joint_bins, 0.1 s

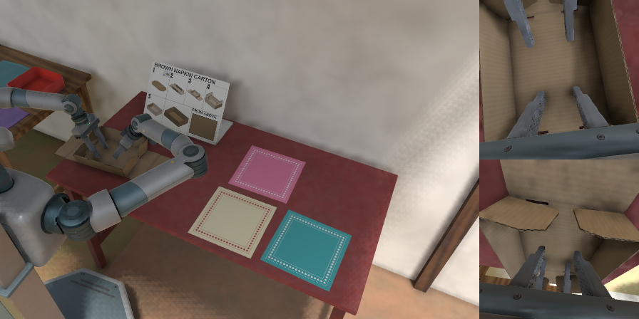R joints 95 38 -98 107 -72 52 -27, 581 -33 851, 0 58 -81, -100 1 0, 57. L joints 97 36 -101 106 102 -63 -24, 581 72 818, -1 -34 -94, -100 2 0, 55. Torso joints 548. Base. Camera -519 -985 2158, 67 23 -70, 34 -94 2

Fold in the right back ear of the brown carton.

126 128 128 128 127 126 127 113 128 128 128 128 128 128 128 110 128 128 128 128
